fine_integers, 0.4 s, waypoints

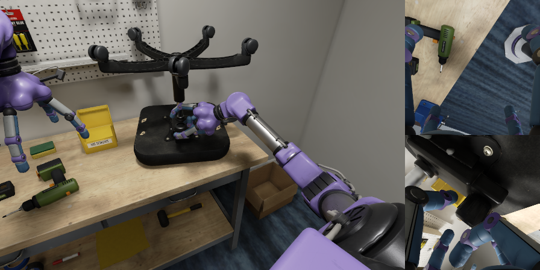R 738 -500 156, 73 42 -55, -50 87 0, 76, tips 0 -47 180, -26 0 113, 0 49 180, -65 0 179. L 736 -37 320, 0 0 -100, -47 -88 0, 195, tips 0 110 179, 110 0 179, 0 -110 179, -110 0 179. Camera 87 -57 667, 62 -53 -57, -65 -76 0
73794,-50043,15574,-5629,20905,3001,7561,0,-4656,17979,-2580,0,11348,27,4865,17968,-6494,-1,17913,73644,-3713,32009,-30462,7677,-6,19540,0,10978,17881,10986,-1,17877,-3,-10987,17877,-10985,-1,17878

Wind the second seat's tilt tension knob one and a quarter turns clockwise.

73781,-50070,15558,-5616,20912,2993,3216,0,-1414,17524,-2587,0,11319,27,2332,17260,-6525,-1,17922,73638,-3717,32015,-30469,7674,-8,19540,0,10979,17881,10987,-1,17877,-3,-10987,17877,-10987,-1,17877
